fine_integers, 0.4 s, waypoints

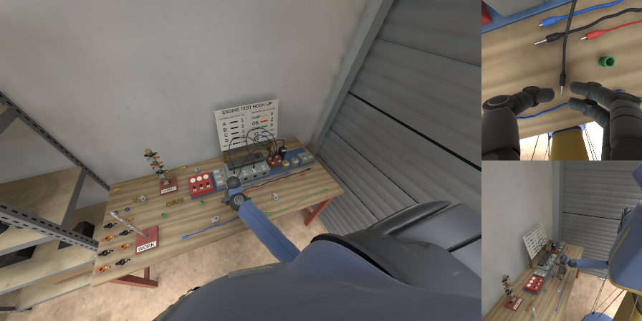R 580 -145 63, 7 -2 -100, -33 -94 -1, 23, tips 0 -23 159, 15 22 160, -15 22 161. Base. Camera 128 -29 1011, 62 -21 -75, -33 -94 0
57967,-14483,6303,30868,-5305,1212,2263,0,-2334,15901,1517,2183,16021,-1517,2175,16055,0,0,0

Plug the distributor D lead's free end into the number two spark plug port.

59696,-15284,-519,30580,-5386,2214,2284,0,-2328,15903,1517,2215,16065,-1517,2169,16063,7,12,4
